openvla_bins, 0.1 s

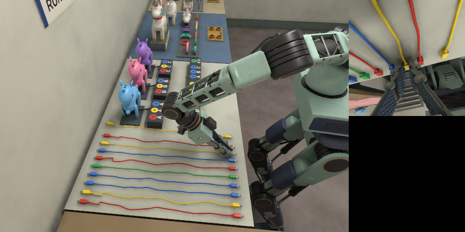R 193 125 913, 70 56 45, 10 -69 71, 11. Base. Camera 749, 1 -72 -70

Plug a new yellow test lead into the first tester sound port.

129 122 122 128 128 128 0 128 128 128
